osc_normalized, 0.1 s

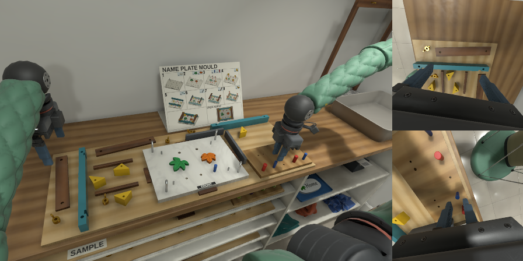R 471 16 95, 0 1 -100, -99 14 0, 26. L 608 750 185, 0 0 -100, 99 -15 0, 110. Camera 26 570 647, 73 -33 -60, -35 -93 9

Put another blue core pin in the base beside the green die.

[0.000, -0.004, -0.005, 0.000, 0.000, 0.000, 0.53, 0.002, 0.001, -0.002, 0.000, 0.000, 0.000, -1.00]
